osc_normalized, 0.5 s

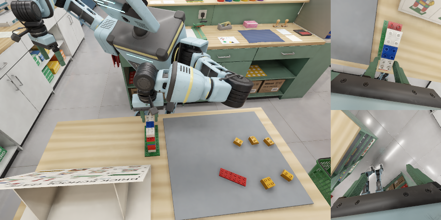R 434 -313 220, 0 0 -100, 0 -100 0, 110. L 447 233 111, 1 0 -100, 56 -83 0, 41. Base. Camera 789 495 625, -60 -33 -73, -49 87 0

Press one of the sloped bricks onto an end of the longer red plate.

[0.000, 0.000, 0.000, 0.000, 0.000, 0.000, -1.00, -0.026, 0.055, 0.182, 0.001, 0.000, -0.027, 0.26, 0.000, 0.000, 0.000]
